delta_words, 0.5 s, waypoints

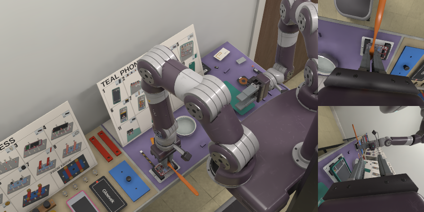R 237 1266 929, -77 1 -64, -1 -100 0, 40. L -30 1365 753, -1 100 1, -77 -1 -63, 12. Base. Camera 1401, -3 81 59, 100 4 0

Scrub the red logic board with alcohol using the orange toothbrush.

R right 0 L right 15 down 3 near 9 tipaway 0 close 12 B500500500
